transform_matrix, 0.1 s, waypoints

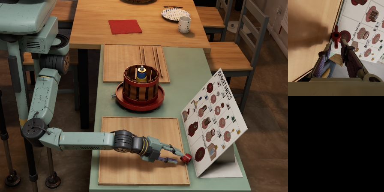R 789 -351 63, 86 24 -45, 36 35 86, 30. Base. Camera 650 -1496 1187, -1 81 -59, 100 6 7
matrix: -0.363 0.359 0.860 0.789 0.906 0.351 0.237 -0.351 -0.217 0.865 -0.453 0.063; gripper: 0.030
base: 0.000 0.000 0.000

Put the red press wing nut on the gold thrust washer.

matrix: -0.362 0.359 0.860 0.796 0.906 0.351 0.235 -0.349 -0.217 0.865 -0.452 0.059
